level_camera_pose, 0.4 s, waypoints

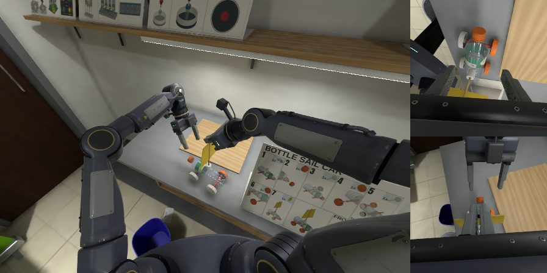R 12 404 379, -55 72 42, 61 0 79, 4. L -60 510 462, 31 87 -40, 56 17 81, 76. Base. Camera 679, 0 72 70, 100 0 0
R503601345445572542561500579004 L485628366531587460556517581076 B500500500

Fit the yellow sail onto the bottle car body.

R503601345445572542561500579036
